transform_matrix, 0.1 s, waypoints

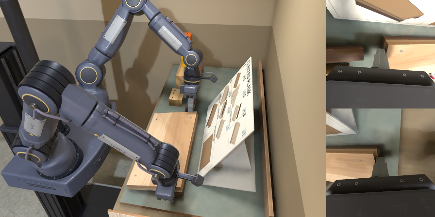R 482 -200 59, 0 29 -96, 0 -96 -29, 0. L 479 204 59, 0 -29 -96, 2 -96 29, 0. Base. Camera 618 -713 798, -21 76 -61, 97 23 -6
right matrix: 1.000 -0.005 0.001 0.482 -0.005 -0.956 0.292 -0.200 0.000 -0.292 -0.956 0.059; gripper: 0.000
left matrix: 1.000 0.015 -0.003 0.479 0.014 -0.957 -0.290 0.204 -0.007 0.290 -0.957 0.059; gripper: 0.000
base: 0.000 0.000 0.000

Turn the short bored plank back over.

right matrix: 1.000 -0.001 -0.009 0.483 0.001 -0.950 0.313 -0.189 -0.009 -0.313 -0.950 0.082; gripper: 0.001
left matrix: 1.000 0.026 0.006 0.480 0.027 -0.952 -0.304 0.195 -0.002 0.304 -0.953 0.081
